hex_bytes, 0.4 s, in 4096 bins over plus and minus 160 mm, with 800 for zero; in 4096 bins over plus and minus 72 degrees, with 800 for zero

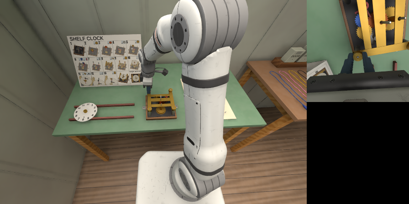R -27 539 500, 0 100 0, -6 0 -100, 22. Camera 625, 0 80 60, 100 0 0

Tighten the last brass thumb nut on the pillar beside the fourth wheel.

800800800803804CFDDCF
